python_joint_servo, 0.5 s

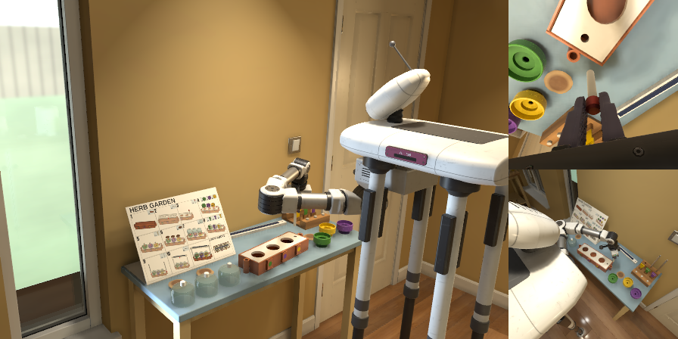R joints -64 91 83 131 93 82 147, 650 -41 164, 22 -14 -97, 57 82 1, 16. Torso joints 677. Base. Camera -710 1349 900, 74 -62 -28, -64 -77 3
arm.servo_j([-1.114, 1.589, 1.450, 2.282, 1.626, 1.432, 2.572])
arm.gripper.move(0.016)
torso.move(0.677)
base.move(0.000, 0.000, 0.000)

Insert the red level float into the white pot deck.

arm.servo_j([-1.261, 1.553, 1.484, 2.389, 1.641, 1.409, 2.650])
arm.gripper.move(0.000)
